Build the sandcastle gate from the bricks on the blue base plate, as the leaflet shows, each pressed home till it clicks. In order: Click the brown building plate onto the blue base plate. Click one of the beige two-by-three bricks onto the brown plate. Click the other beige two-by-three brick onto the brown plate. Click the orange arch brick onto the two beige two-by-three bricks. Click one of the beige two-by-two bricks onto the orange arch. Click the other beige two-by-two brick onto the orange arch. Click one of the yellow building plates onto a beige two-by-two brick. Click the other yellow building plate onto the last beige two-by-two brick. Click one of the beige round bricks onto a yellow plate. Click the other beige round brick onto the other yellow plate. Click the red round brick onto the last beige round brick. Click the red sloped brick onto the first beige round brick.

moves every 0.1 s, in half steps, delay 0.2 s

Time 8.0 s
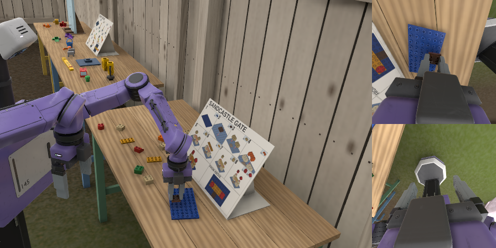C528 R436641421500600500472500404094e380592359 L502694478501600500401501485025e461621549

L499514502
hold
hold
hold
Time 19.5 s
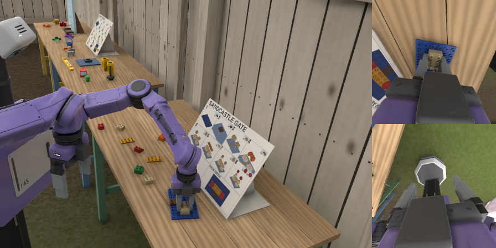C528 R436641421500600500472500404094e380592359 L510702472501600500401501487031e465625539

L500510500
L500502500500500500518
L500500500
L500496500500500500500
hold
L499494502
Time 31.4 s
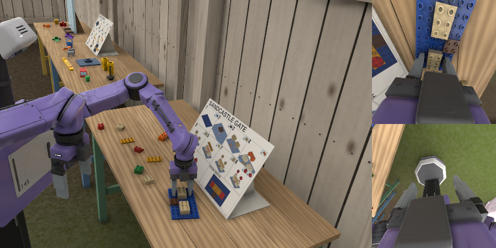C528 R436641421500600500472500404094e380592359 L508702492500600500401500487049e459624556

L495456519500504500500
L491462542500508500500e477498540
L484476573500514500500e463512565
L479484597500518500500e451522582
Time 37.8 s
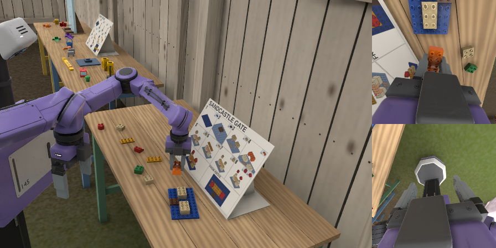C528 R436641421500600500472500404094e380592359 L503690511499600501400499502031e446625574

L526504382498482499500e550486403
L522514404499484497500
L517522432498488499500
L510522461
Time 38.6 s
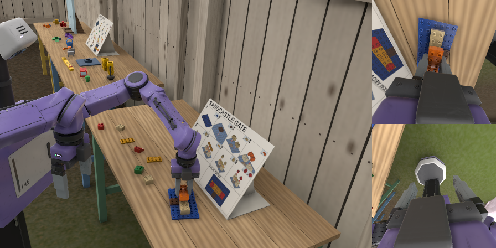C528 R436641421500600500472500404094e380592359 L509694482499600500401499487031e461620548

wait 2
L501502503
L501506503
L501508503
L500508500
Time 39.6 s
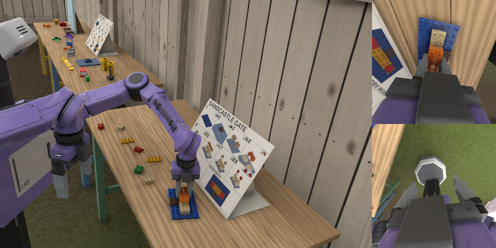C528 R436641421500600500472500404094e380592359 L509696483499600500401499487031e461621548

L500508500
L500512500
L500518500
L500520500
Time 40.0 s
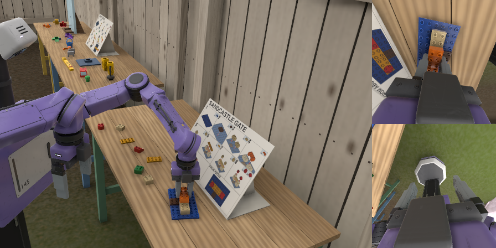C528 R436641421500600500472500404094e380592359 L509696482499600500401499487031e461621548

L500520500
hold
hold
L500508500
L500500500500500500517
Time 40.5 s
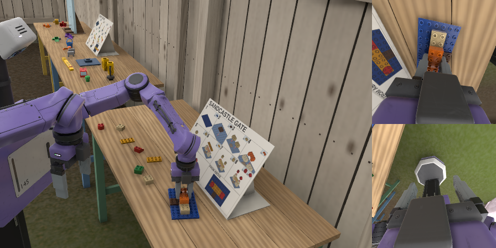C528 R436641421500600500472500404094e380592359 L509697482500600500401500487031e461621548

hold
hold
hold
L497494501
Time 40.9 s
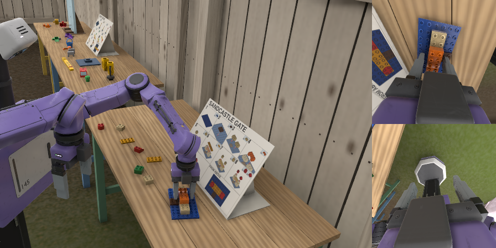C528 R436641421500600500472500404094e380592359 L509698482500600500401500487048e461621548

L499476502
L497458503500498500500e493488508
L482454515500494500500
L462464529500490500500
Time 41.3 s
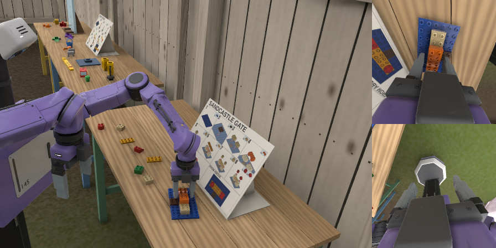C528 R436641421500600500472500404094e380592359 L509695483500600500401500487048e461621548

L436480553500484500500
L416490573500478500500e447492591
L400498587499476502500e436506606
L395502589499474502500e426518609
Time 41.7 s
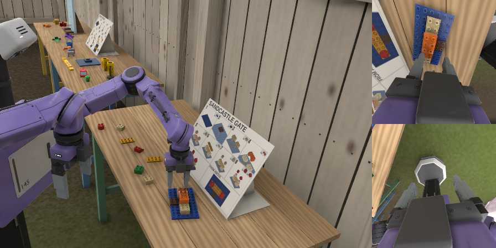C528 R436641421500600500472500404094e380592359 L500689490501600500402501479048e454617559

L396512587501474503500e424536604
L400522581502476501500
L422536563501480503500
L446542542501484503500
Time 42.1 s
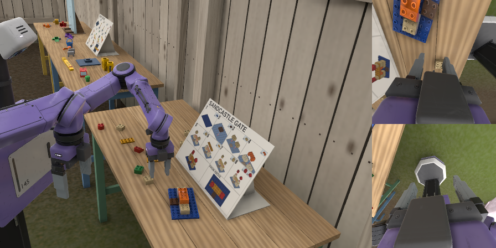C528 R436641421500600500472500404094e380592359 L481691506501600499407501464048e441623579

L473534522
L488518509502496501500
L497504501
hold
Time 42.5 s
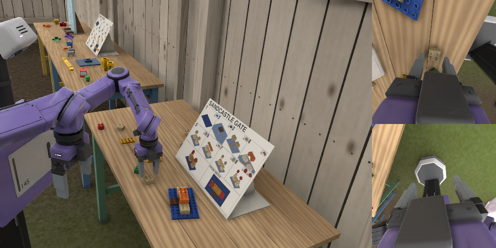C528 R436641421500600500472500404094e380592359 L475697511500600500410500457048e435629585

hold
L503512499
L503524499
L503534499
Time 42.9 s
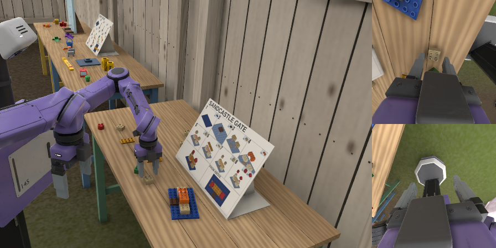C528 R436641421500600500472500404094e380592359 L475697511500600500410500457048e435629584

L500532500
L500526500
L500518500
hold
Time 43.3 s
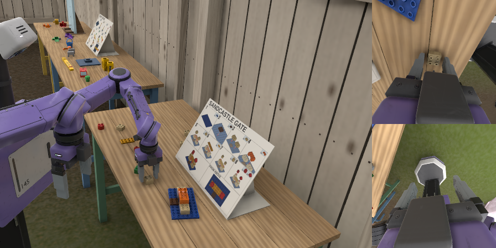C528 R436641421500600500472500404094e380592359 L475702511500600500410500457048e437629584

L500504500
hold
L500500500500500500460
L500500500500500500460
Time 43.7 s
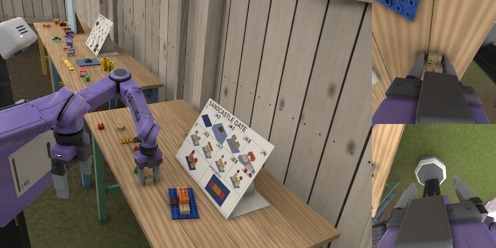C528 R436641421500600500472500404094e380592359 L475704511500600500410500457048e437629584

L500500500500500500460
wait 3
Le502490494
L499500497e502466490
L499500497500502500500e501438479
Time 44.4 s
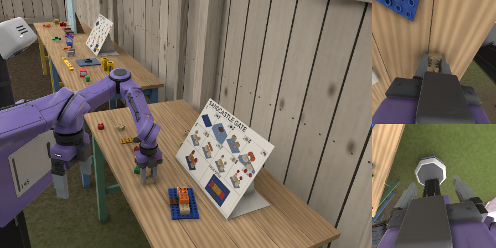C528 R436641421500600500472500404094e380592359 L475704511500600500410500457031e437629584

Le501416468
Le499404457
Le497396445
Le493394431
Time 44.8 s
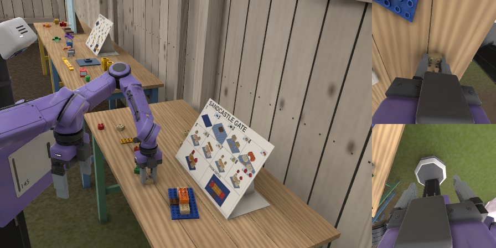C528 R436641421500600500472500404094e380592359 L475704511500600500409500458031e437621580

Le491396420
Le490402411
Le488412404
Le487424402
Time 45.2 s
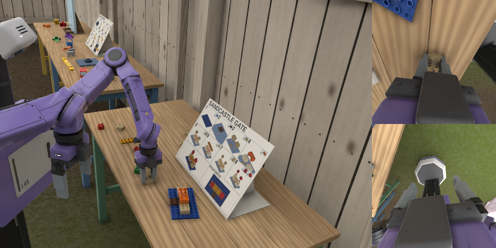C528 R436641421500600500472500404094e380592359 L475704511500600500409500458031e436598565

Le485436401
L502500501e485446401
Le485456403
Le485466407
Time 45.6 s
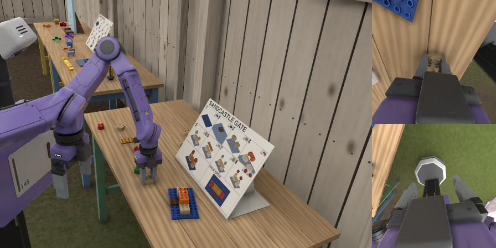C528 R436641421500600500472500404094e380592359 L475704511500600500409500458031e434586548

Le488476428
hold
hold
L499500502
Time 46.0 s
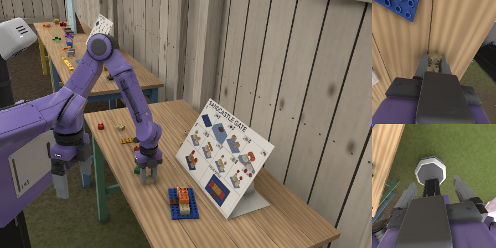C528 R436641421500600500472500404094e380592359 L475704511500600500409500458031e432581536

hold
hold
L500478500
L501458496
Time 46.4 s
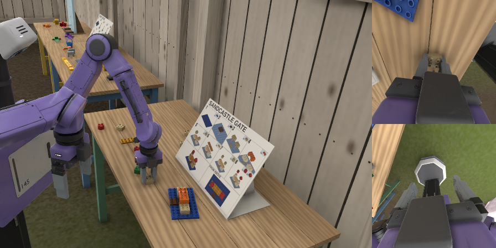C528 R436641421500600500472500404094e380592359 L475704511500600500409500458031e431581534

L512448485500502500500
L524456470500506500500
L546472444500512500500
L564484423500516500500
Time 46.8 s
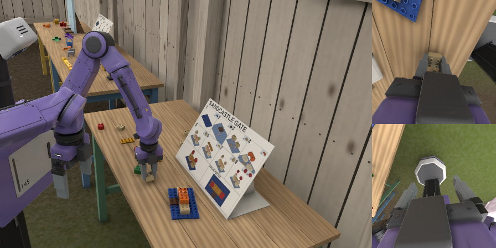C528 R436641421500600500472500404094e380592359 L476697510500600500409500458031e427579535

L573486412500518500500
L571482411500518500500
L557476425500514500500
L545476440498512499500
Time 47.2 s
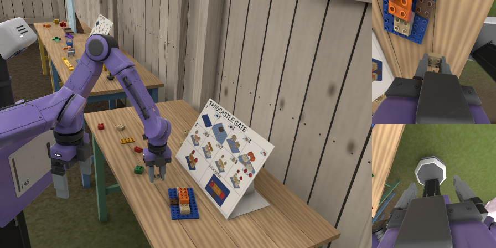C528 R436641421500600500472500404094e380592359 L485694499500600500406500466031e433581531

L548482443498512499500
L558490436498514499500
L572488426501516498500
L577484424501516498500
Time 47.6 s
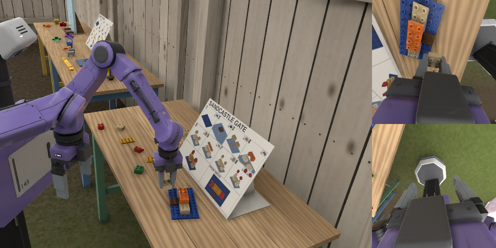C528 R436641421500600500472500404094e380592359 L496690485500600500403500475031e441587523

L566488435501514498500
L548500451498510499500
L526510475498506499500
L512514490
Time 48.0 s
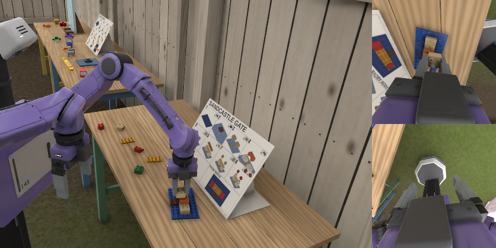C528 R436641421500600500472500404094e380592359 L507688474500600501401500483031e447593517

L503510499
L500506500
hold
hold
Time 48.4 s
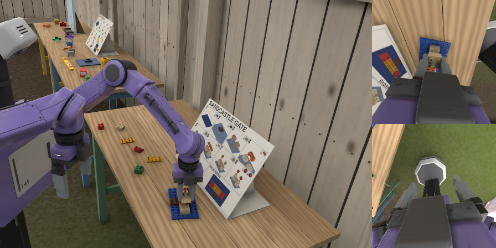C528 R436641421500600500472500404094e380592359 L511690470500600500401500486031e450596514

hold
L500508500
L498516499500502500500
L498524499
L500524500
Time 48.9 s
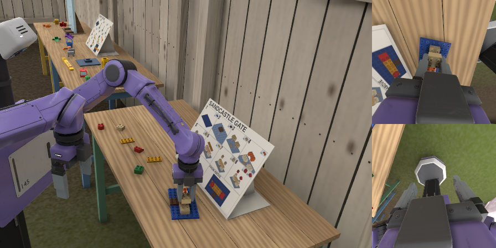C528 R436641421500600500472500404094e380592359 L511691470500600500401500486031e451597514

L502520501
L501516503
L499512502
hold
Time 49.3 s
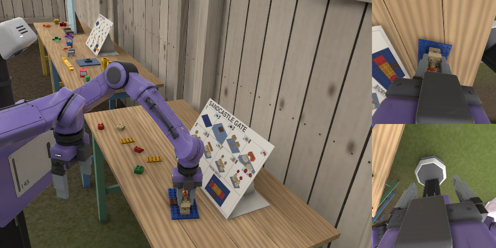C528 R436641421500600500472500404094e380592359 L511695470500600500401500487031e452598513

L500504500
L500504500
hold
L500504500
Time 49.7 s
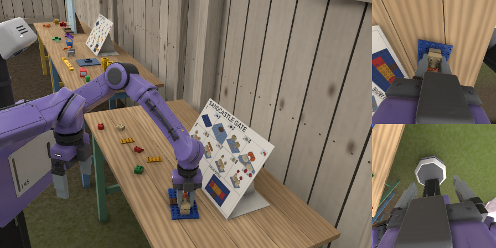C528 R436641421500600500472500404094e380592359 L511696471500600500401500487031e452599513

L500508500
L500514500
L500518500
L500522500
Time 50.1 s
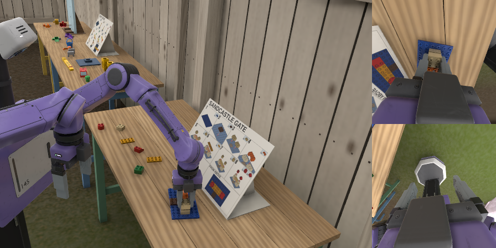C528 R436641421500600500472500404094e380592359 L511697471500600500401500487031e452599513

hold
hold
L499518502
hold
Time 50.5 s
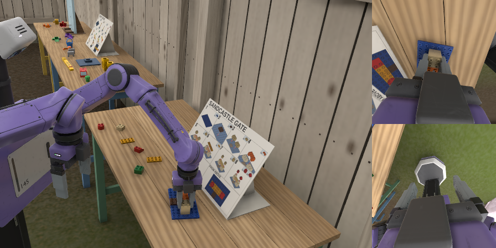C528 R436641421500600500472500404094e380592359 L511697471500600500401500487031e453600513

hold
L500510500
L500502500500500500518
L500500500
L500500500
hold
L497494501
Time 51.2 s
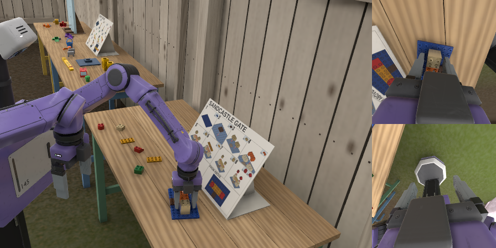C528 R437641421500600500472500404094e380592359 L511698471500600500401500487049e452599513

L499480502
L499464504500498500500
L491460520500490500500
L479468541500480500500
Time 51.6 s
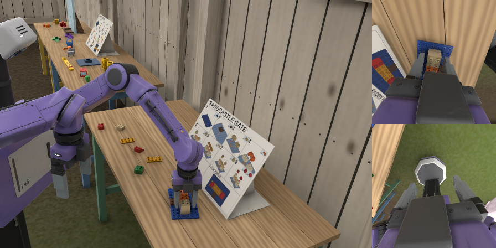C528 R436641421500600500472500404094e380592359 L511696471501600500401501487049e451598514

L467478567500468500500
L461482584502460501500
L457484595502456501500
L455484599501456503500
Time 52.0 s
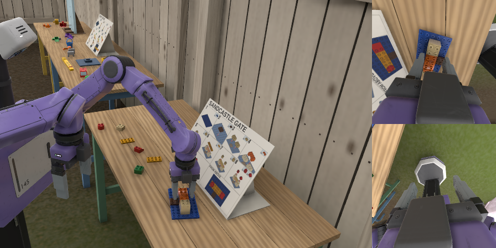C528 R436641421500600500472500404094e380592359 L508691477501600500403501477049e447593517

L455486601499456502500
L455486601500454500500
L454488602500454500500
L452488602502454501500
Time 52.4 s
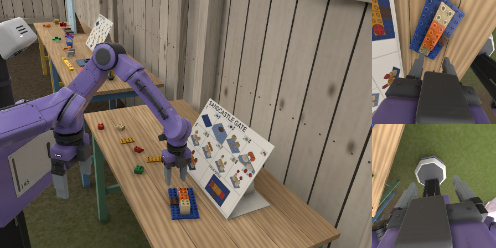C528 R436641421500600500472500404094e380592359 L500688494500600500412500452049e439585526

L453488600501454503500
L455490601502454501500
L455490601500454500500
L454490602502454501500e447480504
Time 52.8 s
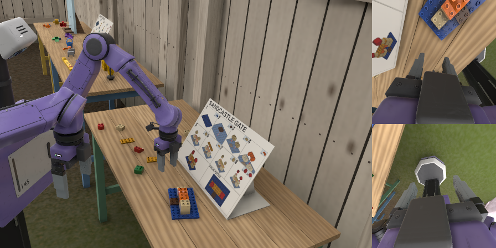C528 R436641421500600500472500404094e380592359 L492686512501600500429501429049e429579533

L454490602501454503500e454478456
L456490603502454501500e466482424
L458488602502454501500e476488425
L458488602502454501500e484494451
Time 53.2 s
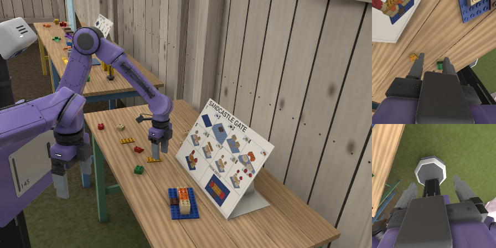C528 R436641421500600500472500404094e380592359 L482684532500600500455500411049e418574530

L456490603502454501500e491498471
L456492603502456501500e503502474
L456494603502456501500e518506468
L457492601502456501500e535512464
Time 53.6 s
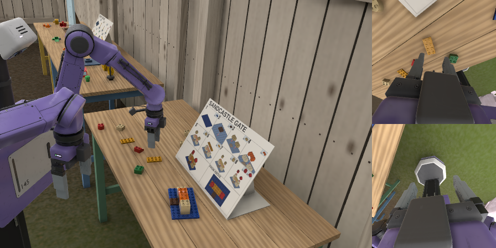C528 R436641421500600500472500404094e380592359 L475682550500600500482500402049e415573524

L458492602502454501500e546518468
L458492602502454501500e556524476
L460494604500454500500e564528489
L461494605500456500500e557524514
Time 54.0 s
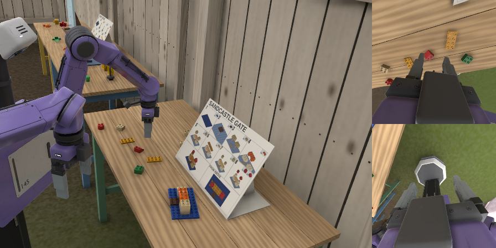C528 R436641421500600500472500404094e380592359 L467681568500600500510500401049e422576518

L462496603502454501500
L464498604502454501500
L463500606502454501500
L463504606500456500500
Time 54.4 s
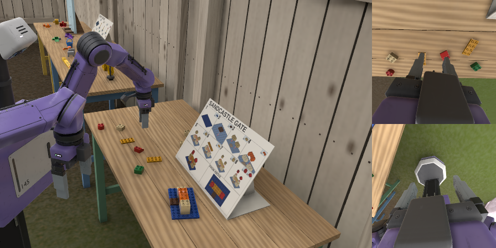C528 R436641421500600500472500404094e380592359 L460679586500600500538500407049e430580524

L461510601502456501500
L455518594502456501500
L438524577502454501500
L420528560500454500500e507516551
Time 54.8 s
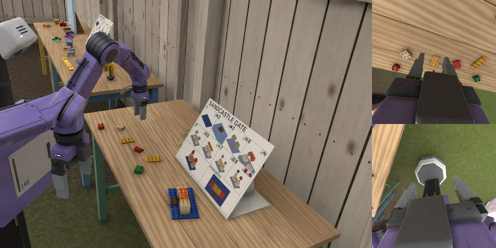C528 R436641421500600500472500404094e380592359 L455680602501600500559499419049e433582534

L406530540500454500500
L403532526502456501500
L417538512502460501500
L435544502502466501500
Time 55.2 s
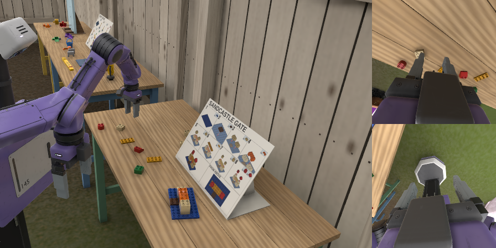C528 R436641421500600500472500404094e380592359 L442685614500600500579500439049e434585544

L463548495500472500500
L486548493500476500500
L498534493
hold
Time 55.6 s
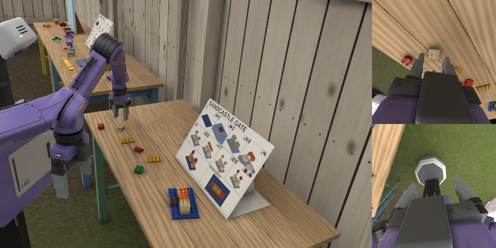C528 R436641421500600500472500404094e380592359 L429693615501600500592500460049e434586550

L501502498500498500500
hold
hold
L503512499
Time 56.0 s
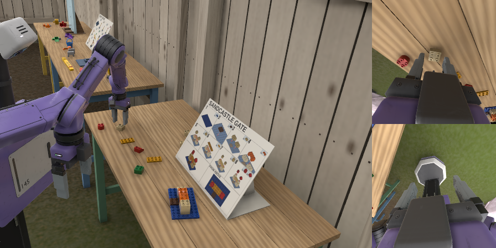C528 R436641421500600500472500404094e380592359 L429696615500600500593500464049e434587551

L505524498
L503534497
L503534499
L500528500
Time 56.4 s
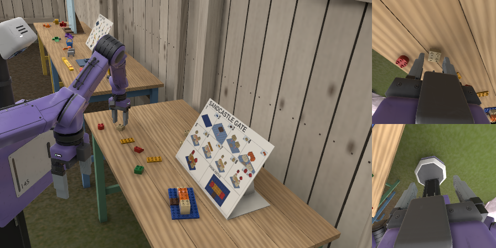C528 R436641421500600500472500404094e380592359 L429699614500600500593500464049e435588552

L500520500
hold
hold
hold
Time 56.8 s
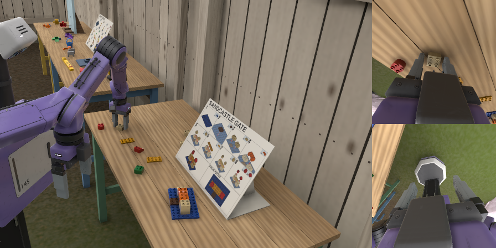C528 R436641421500600500472500404094e380592359 L430704614500600500593500464049e435590555

L500500500500500500460
L500500500500500500460
L500500500500500500469
hold
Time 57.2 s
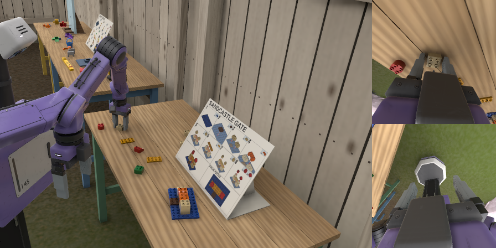C528 R436641421500600500472500404094e380592359 L430704614500600500593500464031e435590555

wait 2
L501482496500508500500
L505466493500516500500e500486472
L515448478500528500500
L525446462499536502500
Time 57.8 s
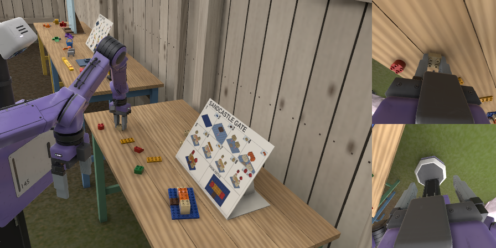C528 R436641421500600500472500404094e380592359 L430701614500600500592500461031e435588553

L535452445499542502500
L540462436500544500500
L545472429500544500500
L546480427498546499500
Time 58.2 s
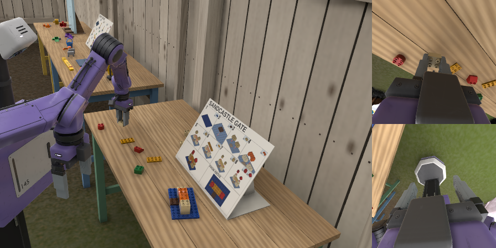C528 R436641421500600500472500404094e380592359 L435693606500600501580501440031e433583541

L546484425497546501500
L548488426498546499500
L548490426500544500500e487488442
L549492424500544500500e486492444
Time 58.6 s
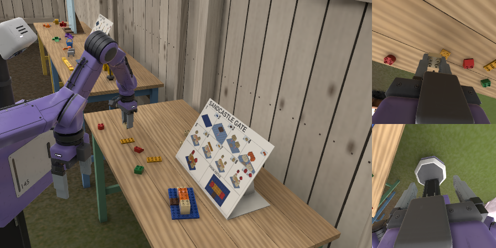C528 R436641421500600500472500404094e380592359 L444689593500600500560500420031e430580530

L547492424498544499500e485494448
L549494424498546499500
L548494426498546499500
L548494426498546499500
